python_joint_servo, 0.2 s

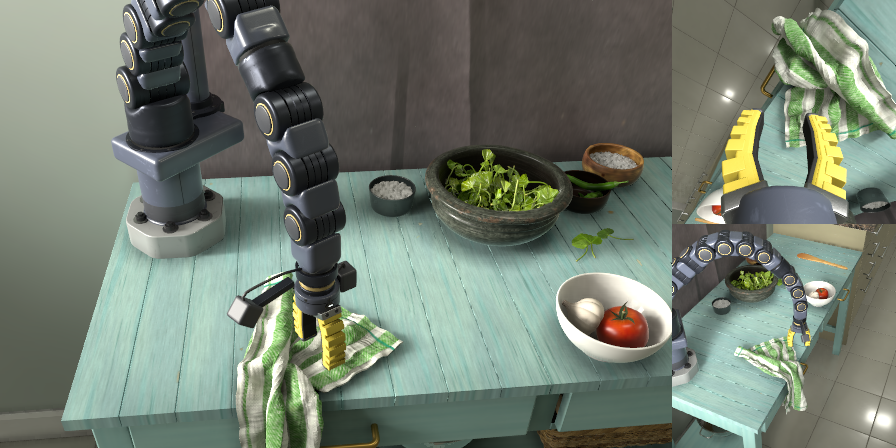R joints 14 17 3 22 -6 14 -87, 432 -125 112, 1 0 -100, -95 30 -1, 39. Camera 792 -528 669, -52 62 -58, 77 64 0
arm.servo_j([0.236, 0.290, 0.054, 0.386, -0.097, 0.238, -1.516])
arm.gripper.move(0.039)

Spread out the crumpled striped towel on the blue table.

arm.servo_j([0.161, 0.294, 0.008, 0.384, -0.017, 0.243, -1.334])
arm.gripper.move(0.036)
